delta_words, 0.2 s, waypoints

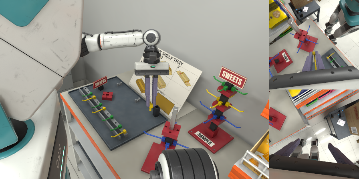R 72 486 143, 0 100 0, -1 0 -100, 128. L 86 522 644, 3 93 -37, -99 -1 -11, 13. Base. Camera 763, 2 58 82, 100 -4 0

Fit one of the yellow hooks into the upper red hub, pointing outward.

R right 0 tipaway 0 L right 70 up 30 near 70 cw 25 close 13 B500500500
